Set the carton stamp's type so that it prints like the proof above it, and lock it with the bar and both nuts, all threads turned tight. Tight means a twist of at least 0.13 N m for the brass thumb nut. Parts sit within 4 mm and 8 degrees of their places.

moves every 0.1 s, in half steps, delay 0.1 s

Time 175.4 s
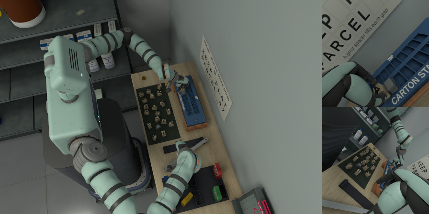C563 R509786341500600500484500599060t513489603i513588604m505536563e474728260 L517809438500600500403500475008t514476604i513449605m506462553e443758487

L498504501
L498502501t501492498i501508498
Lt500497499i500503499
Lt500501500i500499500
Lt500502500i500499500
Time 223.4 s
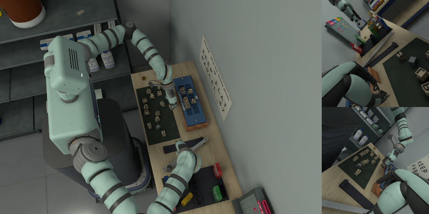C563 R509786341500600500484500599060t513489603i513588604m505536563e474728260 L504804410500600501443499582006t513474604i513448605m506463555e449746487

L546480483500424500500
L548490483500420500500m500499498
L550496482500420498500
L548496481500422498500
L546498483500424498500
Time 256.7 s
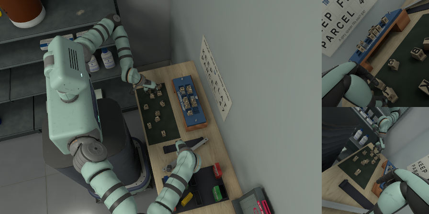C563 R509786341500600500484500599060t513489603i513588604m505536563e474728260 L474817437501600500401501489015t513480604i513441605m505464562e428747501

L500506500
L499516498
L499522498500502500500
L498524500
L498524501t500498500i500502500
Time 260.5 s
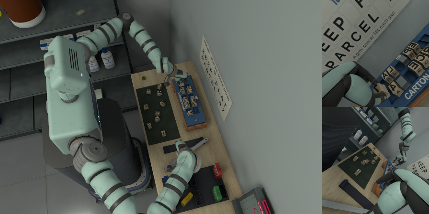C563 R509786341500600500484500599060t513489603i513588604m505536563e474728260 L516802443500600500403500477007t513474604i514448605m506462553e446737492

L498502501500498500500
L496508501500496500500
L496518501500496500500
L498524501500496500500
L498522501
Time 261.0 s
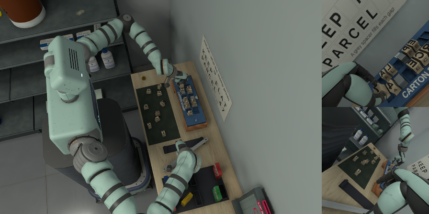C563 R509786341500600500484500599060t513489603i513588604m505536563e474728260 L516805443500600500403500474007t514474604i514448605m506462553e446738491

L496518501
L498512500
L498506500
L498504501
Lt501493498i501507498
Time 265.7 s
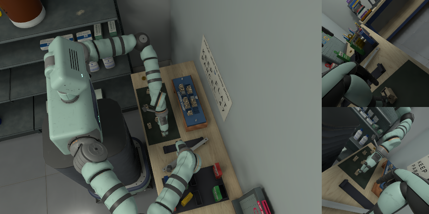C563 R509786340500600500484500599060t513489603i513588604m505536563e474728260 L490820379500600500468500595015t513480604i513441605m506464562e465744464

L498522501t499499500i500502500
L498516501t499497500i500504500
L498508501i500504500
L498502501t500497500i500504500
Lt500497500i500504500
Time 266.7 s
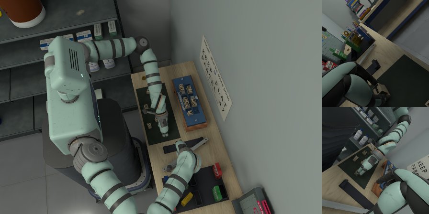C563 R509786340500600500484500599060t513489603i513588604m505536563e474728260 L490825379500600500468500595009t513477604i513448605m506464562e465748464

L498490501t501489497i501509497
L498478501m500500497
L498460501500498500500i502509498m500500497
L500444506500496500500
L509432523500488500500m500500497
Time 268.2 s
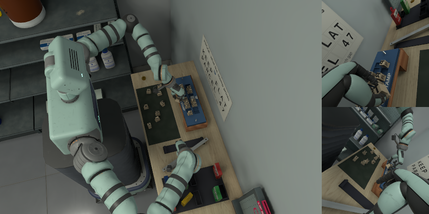C563 R509786340500600500484500599060t513489603i513588604m505536563e474728260 L512802420500600500405500531007t513475604i514448605m506463553e452735487

L545498594502440500500
L541498584502446500500
L536498569502454499500
L525498548500468498500t502491498i500509497
L514498528500480498500
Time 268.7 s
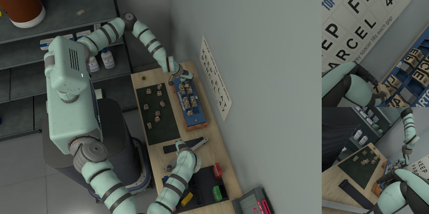C563 R510786341500600500484500599060t513489603i513588604m505536563e474728260 L524802443500600500402500480007t513475604i514448605m506463553e450734489

L505496514
L499496504
hold
hold
L498504501
L498510501500502500500
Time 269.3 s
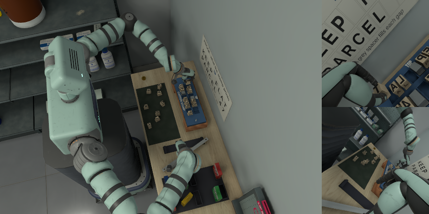C563 R509786341500600500484500599060t513489603i513588604m505536563e474728260 L525802445500600500403500476007t514475604i513449605m506463553e450734489

L498520501
L496526499
L496524499
L498518500
L498512501
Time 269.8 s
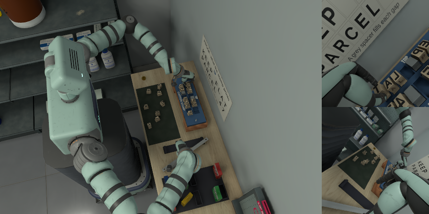C563 R509786341500600500484500599060t513489603i513588604m505536563e474728260 L525808445500600500403500477007t514475604i513448605m506463553e450739488

L498506501
L498504500
L498502500t500493498i501507498
Lt500498499i500502499
Lt500501500i500499500
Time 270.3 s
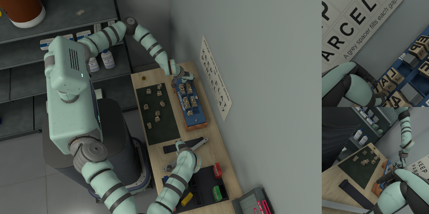C563 R509786340500600500484500599060t513489603i513588604m505536563e474728260 L525810445500600500403500477008t513476604i513448605m506463553e450740487

L500496502t500501500i500499500
Lt500502500i500498500
Lt500502500i500498500
L498498500t500503500i500497500
L498496500t500502500i500496500m500500502
L498490500t500501500i500497500m500500505
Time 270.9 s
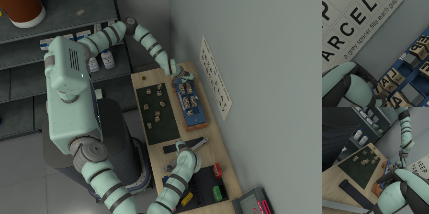C563 R509786341500600500484500599060t513489603i513588604m505536563e474728260 L525810445500600500403500477013t513479604i513445605m506463553e450740487

L496480501500502500500m500502506
L496470501m500501506
L496464501500506500500t500502500i500498500m499500505
L488470499500522500500m499500502
L480482499500538500500m500500502e481478520
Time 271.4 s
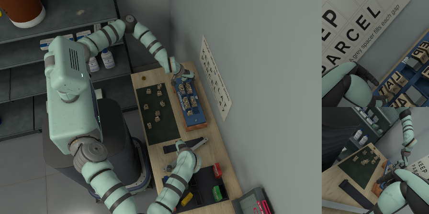C563 R509786340500600500484500599060t513489603i513588604m505536563e474728260 L525804445500600500402500482015t513480604i513441605m505464561e448735490

L471492499500556500500
L466496498500572502500m500499501
L459498498500580502500m500499501
L459498498500582502500
L459498498500582502500
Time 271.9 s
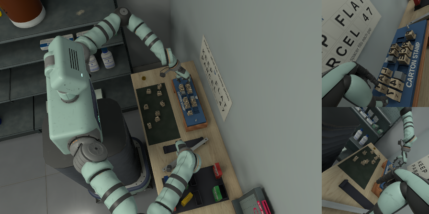C563 R509786341500600500484500599060t513489603i513588604m505536563e474728260 L516803445499600501409499542017t513481604i513440605m505463562e441729496

L462496497498584500500
L460496496498584500500
L458498496498584501500
L458498496498586501500
L458498494498586501500
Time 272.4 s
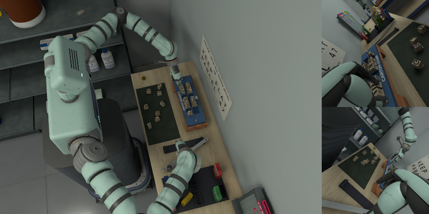C563 R509786341500600500484500599060t513489603i513588604m505536563e474728260 L507803444500600501458499591017t513481604i513440605m505463562e438734498

L458498494500584502500
L458498494500584502500e533510475
L458504496500584502500e536506472
L458514496501586502500
L458532496501586502500
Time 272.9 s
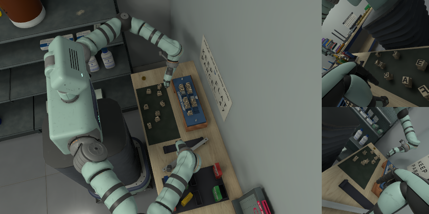C563 R509786341500600500484500599060t513489603i513588604m505536563e474728260 L495804443501600500543500590017t513481604i513440605m505463562e446740491

L459546498501584502500
L464546497502576500500
L468540496500564500500
L476528498500546500500
L484514500502528500500
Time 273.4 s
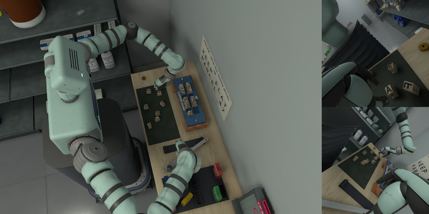C563 R510786340500600500484500599060t513489603i513588604m505536563e474728260 L486815441500600500591500542017t513481604i513440605m505463562e451747484

L492504500502512500500
hold
hold
L498500500
L496506499
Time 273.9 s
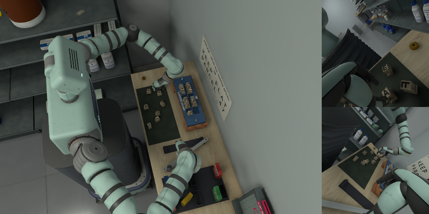C563 R509786341500600500484500599060t513489603i513588604m505536563e474728260 L485817441500600500594500534017t513481604i513440605m505463562e452747483

L496514499
L496520499
L496524501
L498524501t500498500i500503500
L498516501t500496500i500505500
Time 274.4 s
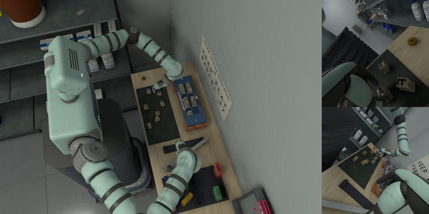C563 R509786341500600500484500599060t513489603i513588604m505536563e474728260 L484823441500600500594500534017t513481604i513441605m505463562e452751482

L498510501i500505500
Lt500496500i500505500
L498498500t499497500i500505500
Lt499497500i500505500
Lt499497500
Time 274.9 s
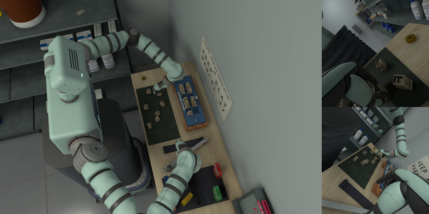C563 R509786340500600500484500599060t513489603i513588604m505536563e474728260 L484825441500600500594500534009t513477604i513447606m505463562e451752481

Lt500498500i500504499
Lt501493498i501507497m500500498
L498496501t502490497i502511496m500500497
L498488501i502510497
L498476500t501489497m500500497
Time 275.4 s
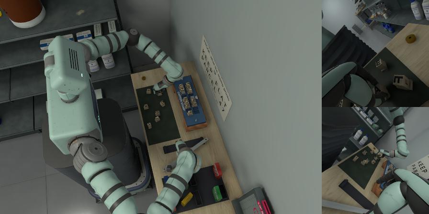C563 R510786341500600500484500599060t513489603i513588604m505536563e474728260 L484824441500600500594500534007t513476604i513449605m506463560e451752482

L498458500500498500500m500500497
L500440498500492500500i501511496e505458512
L508428492500478500500
L516424485500462500500m500500497
L524436477498444500500
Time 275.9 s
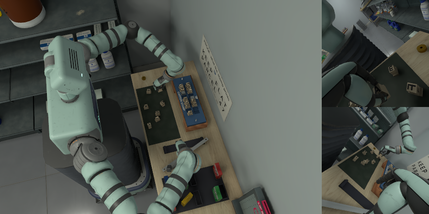C563 R509786340500600500484500599060t513489603i513588604m505536563e474728260 L486808439500600501587499549007t513476604i513449605m506463557e451741486

L532454473498428501500
L534474471500420502500m500500498
L534488469500418500500
L537496468499416498500e486500513
L537498468499416498500e489496512
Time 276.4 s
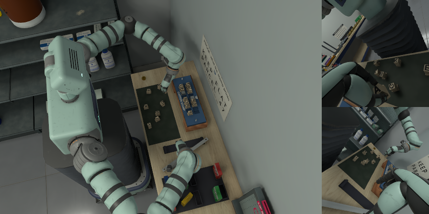C563 R509786341500600500484500599060t513489603i513588604m505536563e474728260 L496802431499600501531500595007t513476604i513449605m506463554e448739490

L537498468500416498500e491490510
L537498468500416498500e497482505
L537498468500416498500e507472498
L537500468500416498500e517460488
L535500468499418498500e526456480
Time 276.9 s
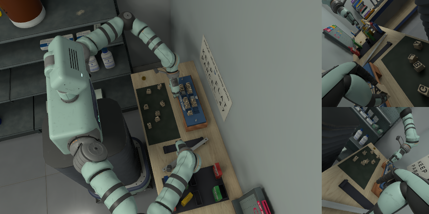C563 R509786341500600500484500599060t513489603i513588604m505536563e474728260 L507802422499600501454498589007t513476604i513449605m506463553e449732490

L533498467499420498500e530474472
L532498465500420498500
L535496466501416496500
L539496468501414496500
L539498468501416496500t502489497i502510497m500499499
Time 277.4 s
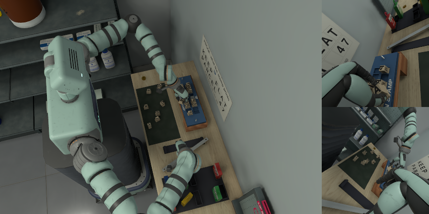C563 R509786340500600500484500599060t513489603i513588604m505536563e474728260 L516802414498600500408498539007t513476604i513449605m506463553e455731483

L534498469501424496500
L530498472501434496500e543510426
L519498480502450499500
L511496490502470499500
L503496497500486498500
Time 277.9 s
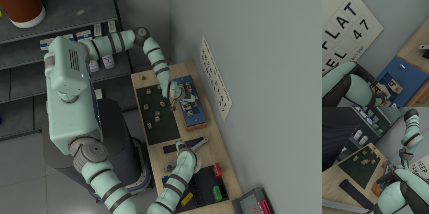C563 R510786340500600500484500599060t513489603i513588604m505536563e474728260 L524802407499600500402499478008t514476604i514449605m506462553e467735465

hold
hold
hold
L500504502502498500500
L499510504
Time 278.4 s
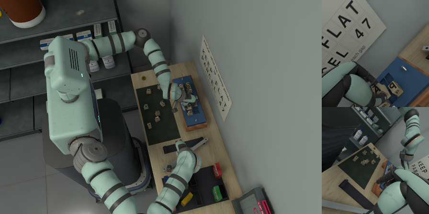C563 R509786340500600500484500599060t513489603i513588604m505536563e474728260 L525802407500600500403500476008t514476604i514449605m506462553e467736464

L497518503500498500500
L497526503
L498524501
L498516501
L498512501
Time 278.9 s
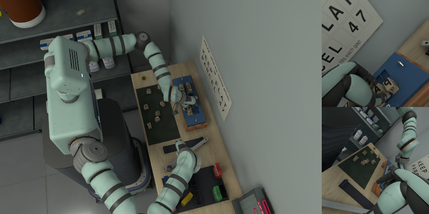C563 R509786340500600500484500599060t513489603i513588604m505536563e474728260 L525809407499600500403499475008t514476604i514449605m506462553e467740463

L498508501
L498504501
Lt501492498i501508498
L498498501t500497499i500503499
Lt500501500i500499500
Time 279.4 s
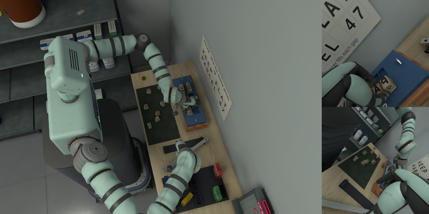C563 R509786340500600500484500599060t513489603i513588604m505536563e474728260 L525810407499600500403500475010t513477604i513448606m506462553e467741463

Lt500501500i500499500
Lt500502500i500498500
Lt500502500i500498500
Lt500505500i500493500m500500501
Lm500501505
Lt500502500
Li499498500m500500505
Lt499500500m500500505
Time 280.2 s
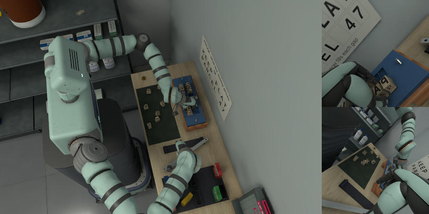C563 R510786340500600500484500599060t513489603i513588604m505536563e474728260 L525810407499600500403500475017t513481604i513440606m506463557e467741463

hold
Lm500501504
Lm499500501
Lm499500501
hold
Lm500500501
hold
L498496501
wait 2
L498488501
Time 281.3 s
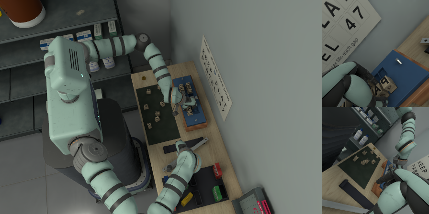C563 R510786340500600500484500599060t513489603i513588604m505536563e474728260 L525810407499600500403500475017t512481604i513440606m505463562e467741463

L496480501
L494470500500498498500
L489464501
L469470499500494500500
L448482493500490500500
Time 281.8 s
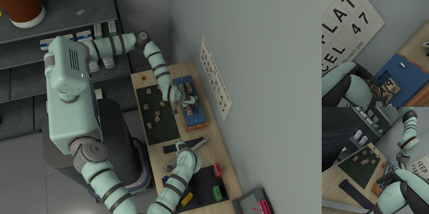C563 R510786340500600500484500599060t513489603i513588604m505536563e474728260 L523804407500600501404500473017t512481604i513440606m505463562e467737464

L424500489500486500500e500494502
L404514488500482500500e501502496
L390532485500480502500e503516486
L388546484500480502500
L398548487500482500500
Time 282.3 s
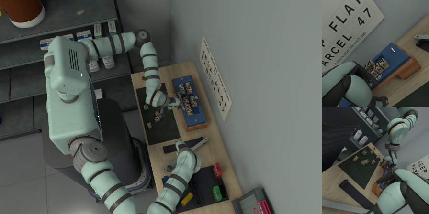C563 R509786340500600500484500599060t513489603i513588604m505536563e474728260 L500808403500600500409500459017t512481604i513440606m505463562e467740462

L412542488500484500500e498552477
L435528490500488502500e471598501
L460514494501494502500e446628517
L481506501502496500500e456588512
Le481534503
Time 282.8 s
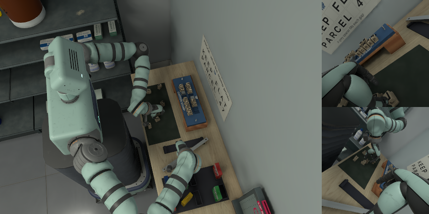C563 R509786340500600500484500599060t513489603i513588604m505536563e474728260 L482817401500600500414500449017t512481604i513440606m505463562e460762462

hold
hold
hold
hold
L498500501
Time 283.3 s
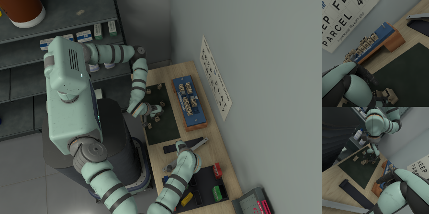C563 R510786340500600500484500599060t513489603i513588604m505536563e474728260 L482817401500600501414500449017t512481604i513440606m505463562e459763462

L498506501
L498514501
L498522501
L498524501
L498524501t500498500i500504500
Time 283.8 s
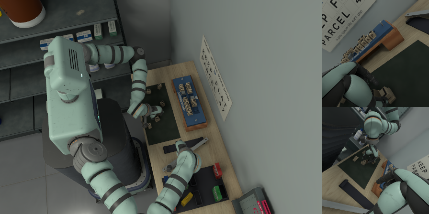C563 R509786340500600500484500599060t513489603i513588604m505536563e474728260 L482821401500600501414500449017t512481604i513440606m505463562e457766462

L498518501t500495500i500506500
L496508501i500506500e487518503
L498502501498500500500t500496500i500506499e484522504
Lt500496500i500506500e487518503
Li501506500
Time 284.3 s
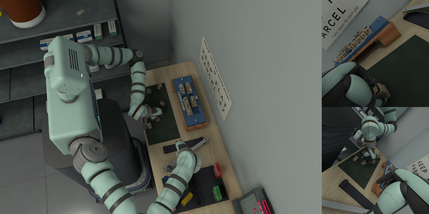C563 R509786340500600500484500599060t513489603i513588604m505536563e474728260 L482825401500600500414500449009t513477604i513447605m505463562e454770462

Lt500499500i500502500
Lt501495499i501505498m500500499
Lt501490497i501509496m500500497
L498496501i502510496
L498490501t501488497i502511497m500500497
